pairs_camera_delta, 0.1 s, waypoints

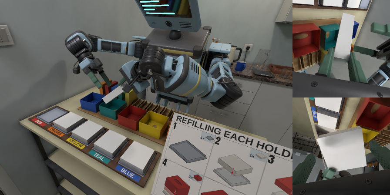R -192 -60 636, 57 82 8, 8 -15 98, 110. L -95 -43 582, -55 32 77, -58 -81 -8, 28. Base. Camera 1339, 5 -87 -49

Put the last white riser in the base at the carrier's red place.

R: position x=+4 y=+6 z=+0 rotation rx=-0.8 ry=-0.2 rz=-1.0 | L: position x=+0 y=+0 z=+1 rotation rx=+0.0 ry=+0.0 rz=-0.1 grip=-6 | base forward=+0 left=+0 turn_left=+0.0
